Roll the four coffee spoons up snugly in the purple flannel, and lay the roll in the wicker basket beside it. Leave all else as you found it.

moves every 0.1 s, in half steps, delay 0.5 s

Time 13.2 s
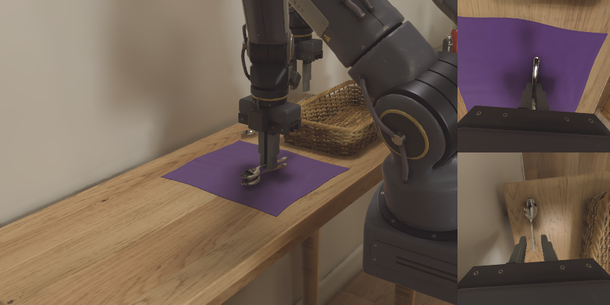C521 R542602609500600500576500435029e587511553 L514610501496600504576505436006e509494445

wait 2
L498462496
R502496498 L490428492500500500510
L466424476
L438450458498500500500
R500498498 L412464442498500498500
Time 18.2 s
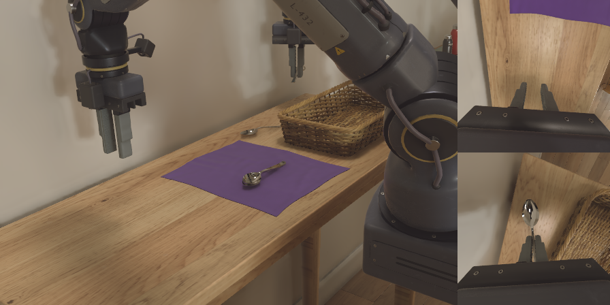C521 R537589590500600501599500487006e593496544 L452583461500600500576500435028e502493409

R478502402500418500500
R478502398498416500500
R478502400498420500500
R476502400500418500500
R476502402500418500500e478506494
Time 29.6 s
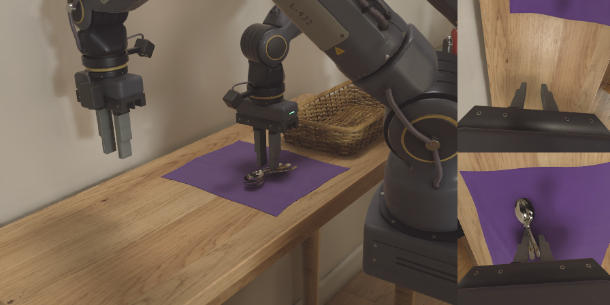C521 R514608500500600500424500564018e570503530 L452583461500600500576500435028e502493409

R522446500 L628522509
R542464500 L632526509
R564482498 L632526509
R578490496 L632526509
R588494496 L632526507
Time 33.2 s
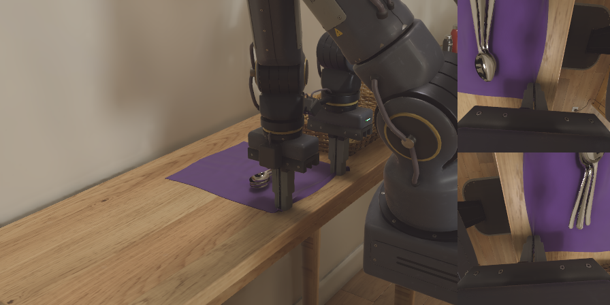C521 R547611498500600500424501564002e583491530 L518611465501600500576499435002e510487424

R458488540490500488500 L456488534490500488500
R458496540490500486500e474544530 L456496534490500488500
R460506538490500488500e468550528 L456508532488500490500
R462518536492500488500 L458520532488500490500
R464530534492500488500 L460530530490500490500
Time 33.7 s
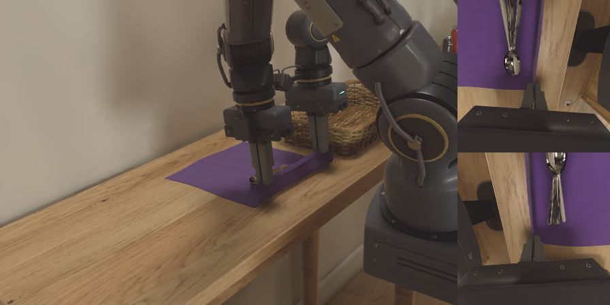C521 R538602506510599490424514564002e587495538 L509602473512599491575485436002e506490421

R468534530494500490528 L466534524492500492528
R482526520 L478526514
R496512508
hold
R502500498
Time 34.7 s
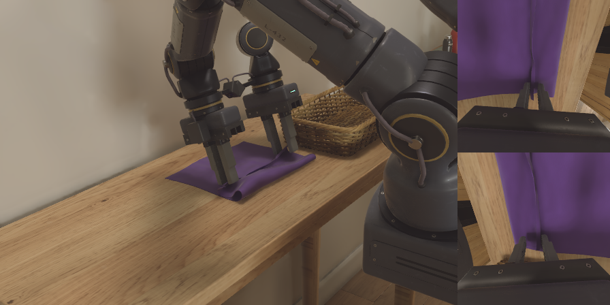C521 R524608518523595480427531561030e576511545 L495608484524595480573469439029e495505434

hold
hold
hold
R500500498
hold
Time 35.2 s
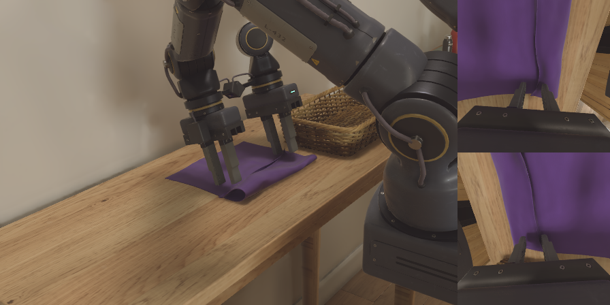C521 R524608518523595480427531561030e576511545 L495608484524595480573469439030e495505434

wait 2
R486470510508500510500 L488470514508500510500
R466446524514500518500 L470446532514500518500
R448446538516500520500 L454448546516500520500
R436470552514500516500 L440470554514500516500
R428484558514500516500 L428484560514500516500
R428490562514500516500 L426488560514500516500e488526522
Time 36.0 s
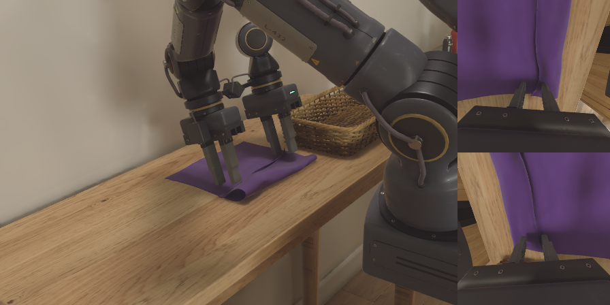C521 R524608518523595480427530561030e576510545 L495608484523595480573469439030e495503434

R428488560512500516500 L428488560512500516500e486530524
R434490556512500514500 L434490556512500514500e488528528
R456492536508500510500 L458492538508500510500
hold
hold
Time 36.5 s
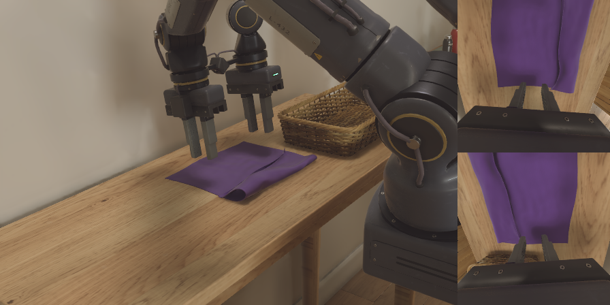C521 R509599530508599493424510564030e575508542 L480599497508599493576490436030e497503436

R504498500 L502498498
hold
hold
R506528496 L502528498
R510554492 L504554498
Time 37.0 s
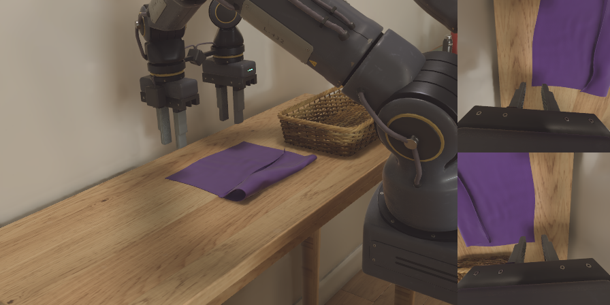C521 R497597540500600500423500564030e571512541 L469597507500600500576500435030e495506439

R510564492 L504564498
R506546494 L504548498
R504532496 L502532498
R502522498 L502522498
R502514500 L502512500
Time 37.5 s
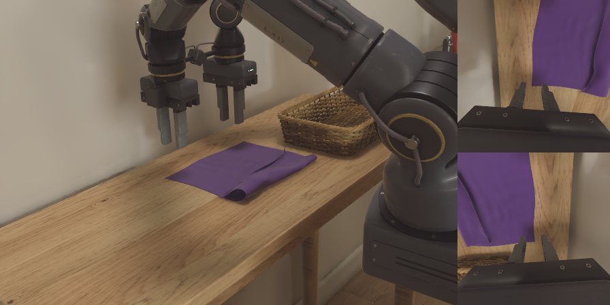C521 R498601539500600500423500564030e570513542 L469601506500600500576500436030e494509441

R502510500500500500470 L502510498500500500470
R502508500 L502506498
L502504500
R502506500
hold
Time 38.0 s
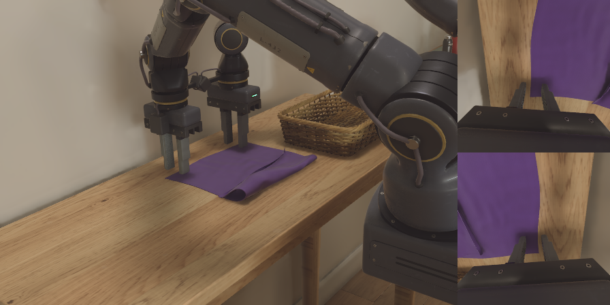C521 R499611538500600500423500564030e569517543 L469611506500600500576500436030e492512443

L500502500
hold
hold
hold
R512468490 L514464488
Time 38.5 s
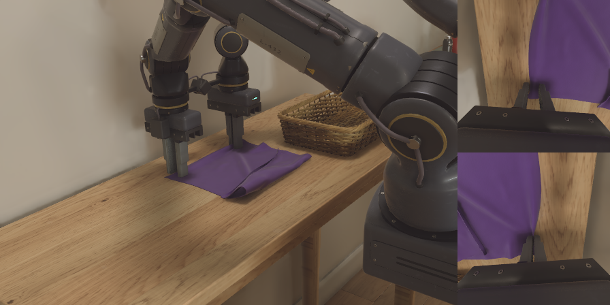C521 R499612538500600500423500564002e568517543 L470612506500600500576500436005e492513443

R526432480e532454498 L530428474
R542412466504500502500e548434494 L546410462504500504500
R554424458504500504500 L554424454504500504500
R564440450504500506500 L562442446504500506500
R570456444504500506500 L568458440504500506500
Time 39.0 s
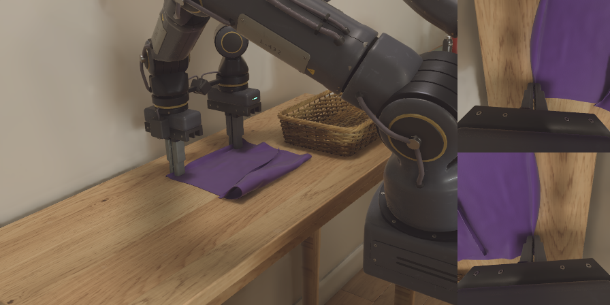C521 R499611538500600499424500564002e569516542 L470611506501600500576499436002e493512442

R578476440504500504500 L576476436504500504500
R580494436504500504500 L578492432504500504500
R578510436 L578510434
R576522438502500502500 L574522436502500502500
R570534444 L570534442
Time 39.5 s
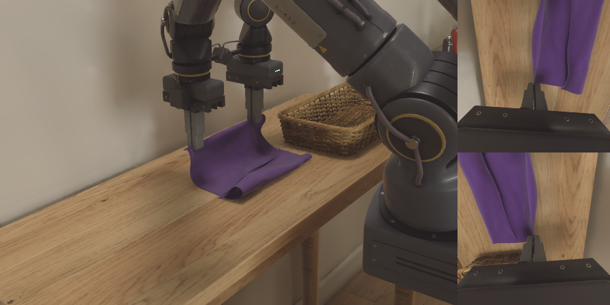C521 R513593527496600503424495564002e583498539 L484593494496600504576505436002e503493427

R564544450 L562542446
R552546458498500498500 L552546454498500500500
R544544464498500496500 L544546462496500498500
R538540470498500496500 L538542470496500496500e486512518
R532536476498500496528 L530534474496500496528
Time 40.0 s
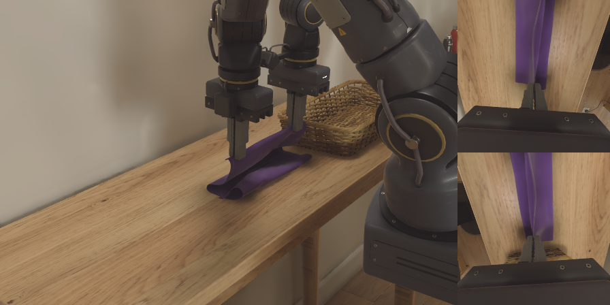C521 R532597511493600506424491564002e591489533 L503596477494600507576509436002e513484417

R520524486 L518522484
L508510494
L502502500
R502500500
hold
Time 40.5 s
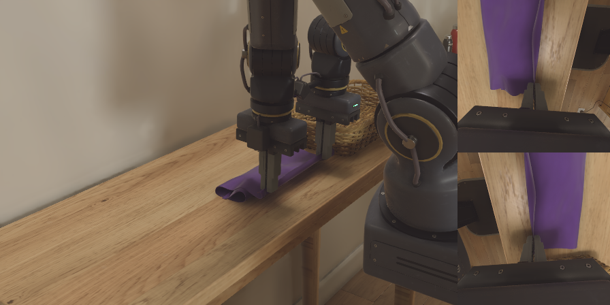C521 R543608502496600504424494564002e586489530 L514608468496600504576505436002e512485420

hold
hold
hold
R496470500498500498540 L498470504498500498540
R488442506496500496540 L492444510498500496540
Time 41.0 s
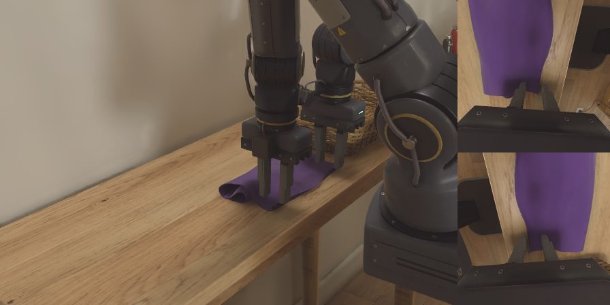C521 R543609502496600504424494564030e585490529 L514609467496600504576505436030e512486421

R470440526496500496540 L470440526498500496540
R452460548498500496540 L446458542496500496540
R436472562498500496540 L430472552496500496534
R438476560496500498531 L430478550
R462484538 L456484530498500498500
R488494514500500500500 L486492510
hold
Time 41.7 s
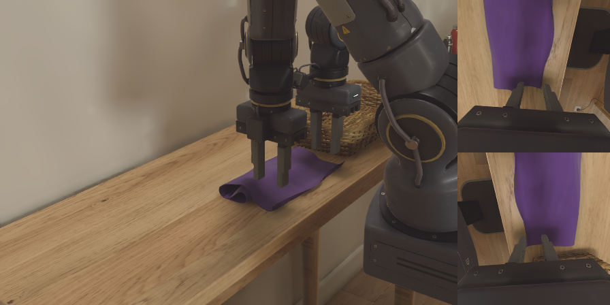C521 R539600505498600502424498564041e591489533 L510599471498600502576503436053e512485416

L502500500
hold
hold
hold
R504530498e484516510 L504530498
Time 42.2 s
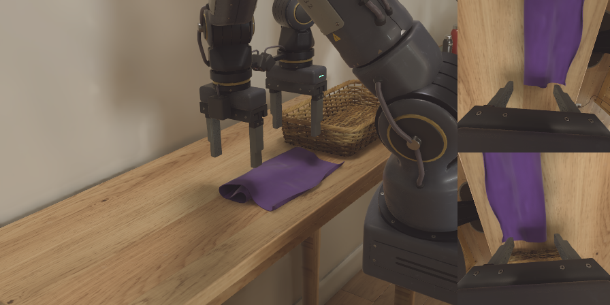C521 R529596515500600500423500564080e590492537 L499595479501600500576499436080e508488419

R506560496 L506560496
R504568496 L504568496
R504554496 L504552498
R504536498 L504536498
R504526500 L504524498
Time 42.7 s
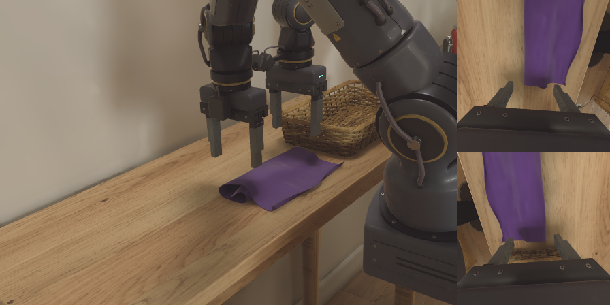C521 R529596515500600500424500564080e589493537 L499596480500600500576500436080e508488420

R500516500 L502516498
R502510498500500500460 L502510500500500502460
R502506500500500500460 L502508500500500500460
R502506500500500500460 L502504500500500500460
L500502498
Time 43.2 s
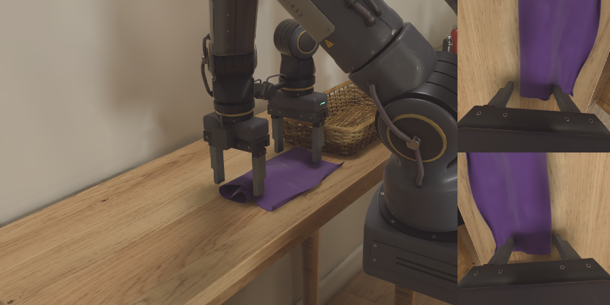C521 R530610514500600500424500564080e582499538 L500610479501600500577499436080e503493427

R500504502502500502490 L500502500502500502460
R500504502502500502490 L500502500502500502490
R502506502502500502490 L500502500500500500490
R502506500502500500490 L498502500500500500490
R502506500500500500490 L500502498500500500490
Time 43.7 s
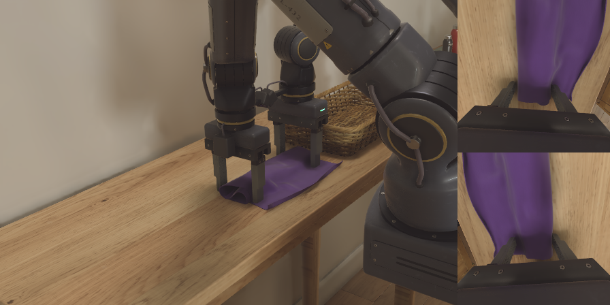C521 R530612514501600499423501564057e581500539 L500612479501600500577499436057e502494428

R502506500500500502490 L502502498500500502490
R502506502502500502490 L500502500502500502490
R502506502502500500490 L500502500502500500491
R502506500502500500490 L500502498500500500493
R502506502500500502490 L502502498500500500490
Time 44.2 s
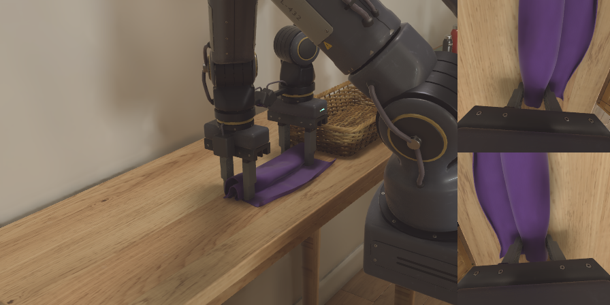C521 R530612514501600500423501564032e581500538 L499612479501600500577500436039e502494428

R502506502500500502490 L500502500500500502491
R504506502500500500490
R502506502502500500490
R502506502502500500494
R502506500502500500494 L502502498500500500493
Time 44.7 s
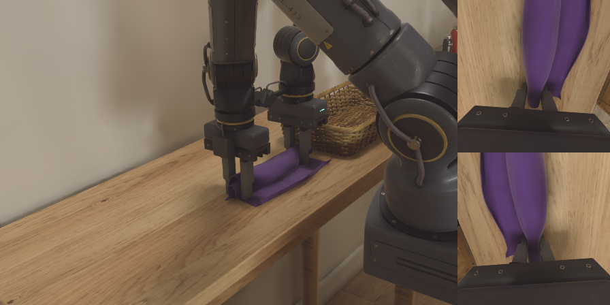C521 R530612514500600500423500564022e581499538 L500612479500600500577500436011e502494428

R502506500500500500494
hold
hold
hold
hold
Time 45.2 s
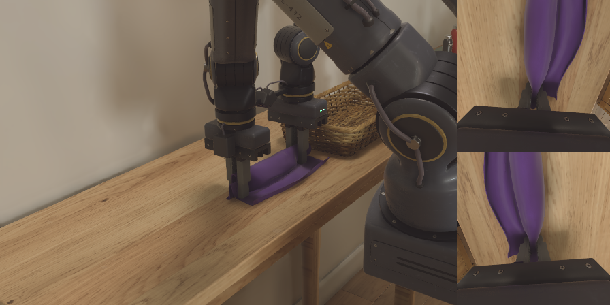C521 R530612514500600500423500564010e581499538 L500612479500600500577500436008e502494428

hold
hold
hold
R500476502 L500474500
R500448504 L498446500
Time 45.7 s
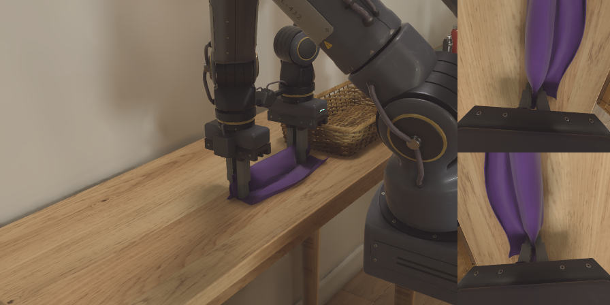C521 R530612514500600499423500564007e581499539 L500612479500600500577500436008e502494428

R500432502 L500432500
R506442498 L504440498500500498500
R514468490494500492500 L512466490494500492500
R524496482488500484500 L522494482488500484500
R530518474482500478500 L530518474482500478500
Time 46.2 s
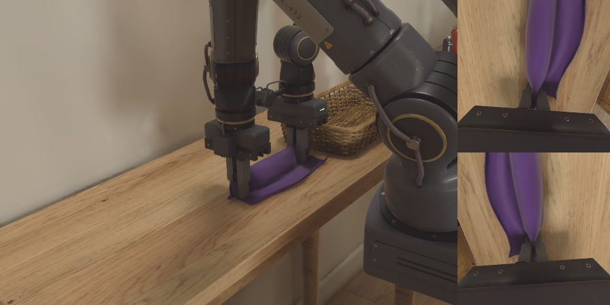C521 R529609515500600499423501564007e584497538 L499609479500600500577500436008e504492425

R536528470480500476500 L536528470480500476500
R538530468478500474500 L538530468478500474500
R538526468476500472500 L538526468476500472500
R536522470476500472500 L536522470476500472500
R534520474476500470500 L534520474476500472500
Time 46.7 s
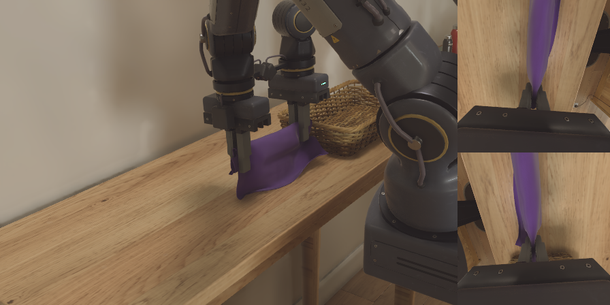C521 R532601512507600494424509564007e586496539 L502600477507600495576491436008e505491422

R522512484476500472500 L522512482476500472500
R510506492478500474515 L510506492478500472515
R504504498486500482500 L502504498486500482500
R502504500494500492500
R504500500 L502500498
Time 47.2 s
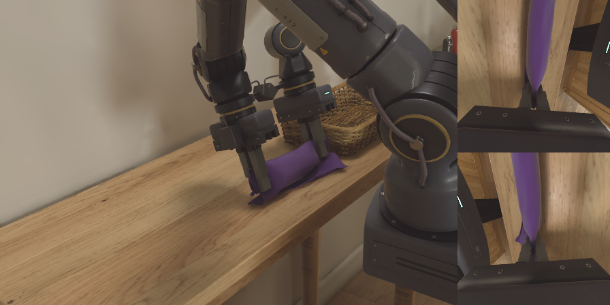C521 R542608504533590472431543558007e580507545 L512608468533591473569458442008e497500429

hold
hold
hold
hold
hold
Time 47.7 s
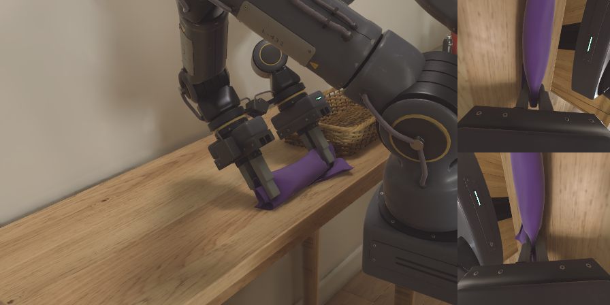C521 R543609503544582463437557553018e576514548 L513609467544582464563443447022e493506433

hold
R490480508500500500512 L492480508500500500512
R482460516500500500540 L482460516500500500540
R480454516504500504540 L482454518504500504540
R488462510508500510540e520474496 L488462510508500510540
R496474502518500524538 L498472502518500522540
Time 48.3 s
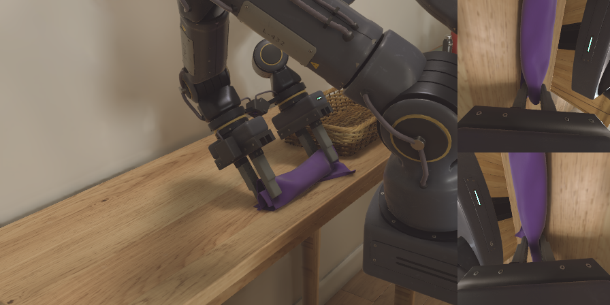C521 R543609503544582463437557553022e576514548 L513609467544582464563443447022e493506433

R504480498528500534500 L504480496528500534535
R510484492532500540500 L510484492532500540500
R512486492534500540500 L512486492534500540500
R512486492534500540500 L512486492534500540500
R510486492532500538500 L510488492532500538500
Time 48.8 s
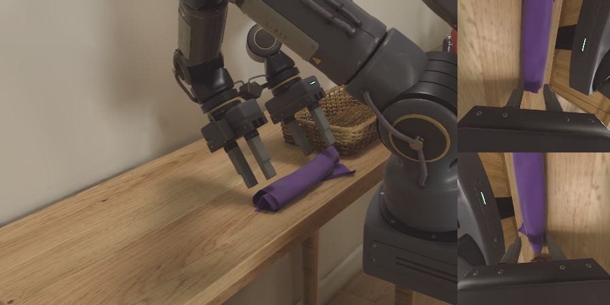C521 R539601506540585466435552555063e581508546 L509601470540586467566448445052e497499428

R506490494520500526500 L506492494520500524500
L502496498
hold
L500498500500500500500
L504498498
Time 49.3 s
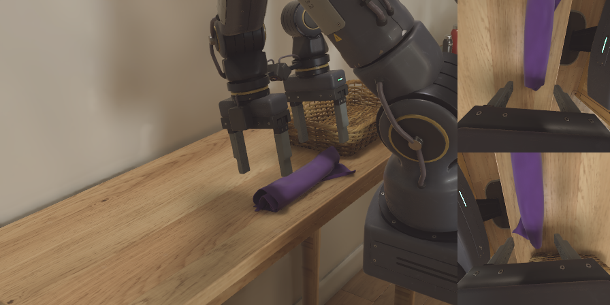C521 R542597504504600497424505564080e593489535 L512597469504600497577495436080e514484414

hold
R504504498500500500488 L502504498500500500487
R506530496 L506530496
R510556492 L510556492e466522532
R510560492 L510560492
